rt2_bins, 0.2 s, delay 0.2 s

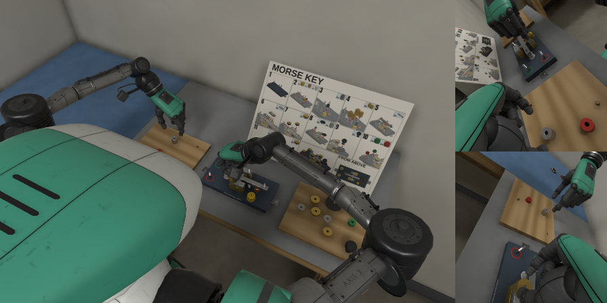R 461 18 81, -1 1 -100, 28 96 0, 10, tips 15 28 125, 16 61 126, 6 43 74, -10 40 66, -21 39 60. L 541 268 78, 0 0 -100, 3 100 0, 32, tips 15 -15 124, 15 -79 126, 6 -44 74, -10 -40 66, -21 -39 59. Base. Camera -45 -220 849, 58 28 -77, 44 -90 1

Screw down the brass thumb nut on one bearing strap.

0 128 128 128 128 128 128 240 128 128 128 129 125 128 128 128 128 128 128 128 128 128 128 128 128 128 128 128 128 169 128 128 128 128 128 128 128 128 128 128 128 128 128 128 128 128 128 128
